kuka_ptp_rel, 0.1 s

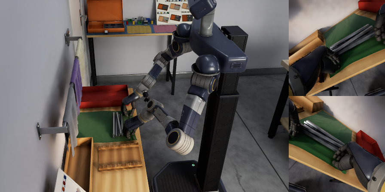R joints 66 47 -121 115 4 -65 75, 406 -108 16, 4 14 -99, 100 0 4, 6, tips 15 36 124, 21 57 126, 4 57 125, -13 57 121, -28 59 110. L joints 50 52 -119 112 4 -69 88, 408 69 16, 5 -14 -99, -100 0 -5, 4, tips 14 -38 124, 21 -56 126, 5 -58 125, -13 -57 122, -27 -59 109. Torso joints 594. Base. Camera 492 1303 1057, -11 -83 -54, -99 12 1

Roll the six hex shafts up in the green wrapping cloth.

R: PTP_REL {A1 0.62, A2 -0.03, A3 -0.93, A4 0.62, A5 -0.63, A6 -0.25, A7 0.39}
R: GRIP(5.9)
L: PTP_REL {A1 0.47, A2 -0.10, A3 -0.66, A4 0.56, A5 -0.48, A6 -0.28, A7 0.26}
L: GRIP(5.2)
